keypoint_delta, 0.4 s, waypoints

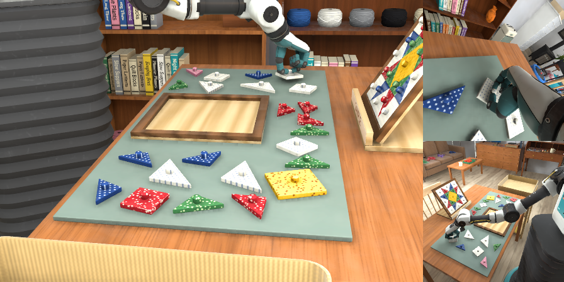R 221 389 1393, 0 100 0, 87 0 50, 3, tips 17 33 106, 19 57 108, 6 43 69, -10 40 61, -21 39 55. Base. Camera 414, -1 39 92, 100 3 0

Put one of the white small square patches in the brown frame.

R484473464504500503497500496t500501499i500497498m500500497r500501498l500501498 B500500500
